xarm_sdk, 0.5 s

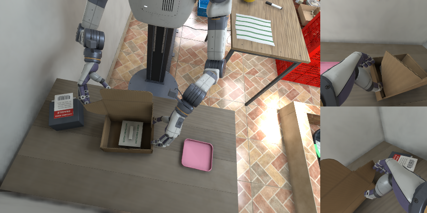R 531 -160 968, 51 62 -59, 68 -71 -16, 78, tips 15 0 124, 21 93 125, 4 94 125, -13 93 121, -28 94 107. L 604 78 894, 11 -66 -74, -98 -19 2, 70, tips 18 -5 124, 21 -90 126, 4 -89 125, -13 -90 122, -27 -90 109. Base. Camera 819 74 1583, -44 1 -90, -16 98 9
right.set_servo_cartesian([530.8, -160.2, 967.6, -164.6, -52.4, 31.3])
right.set_gripper_position(690)
right.move_thumb(15.0, 0.3, 124.4)
right.move_index(20.8, 93.0, 125.3)
right.move_middle(4.1, 93.6, 125.2)
right.move_ring(-12.7, 93.4, 121.4)
right.move_little(-27.6, 93.9, 107.5)
left.set_servo_cartesian([603.5, 78.1, 894.0, 178.3, -42.2, -78.0])
left.set_gripper_position(616)
left.move_thumb(17.5, -4.8, 123.9)
left.move_index(20.8, -89.8, 125.9)
left.move_middle(3.7, -88.9, 125.1)
left.move_ring(-12.8, -89.9, 121.9)
left.move_little(-27.0, -90.5, 108.7)
base.move(0.0, 0.0, 0.0)

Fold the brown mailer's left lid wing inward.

right.set_servo_cartesian([590.1, -104.0, 972.4, -164.4, -52.0, 31.3])
right.set_gripper_position(685)
right.move_thumb(15.1, 0.4, 124.4)
right.move_index(20.9, 92.9, 125.2)
right.move_middle(4.1, 93.3, 125.4)
right.move_ring(-12.8, 93.6, 121.4)
right.move_little(-28.0, 95.4, 107.3)
left.set_servo_cartesian([602.7, 78.0, 875.8, 179.3, -40.9, -78.8])
left.set_gripper_position(624)
left.move_thumb(-7.5, -4.6, 120.5)
left.move_index(20.8, -89.8, 124.9)
left.move_middle(3.8, -89.0, 125.1)
left.move_ring(-13.1, -89.8, 121.9)
left.move_little(-27.5, -90.9, 108.6)
base.move(0.1, 0.0, 0.0)
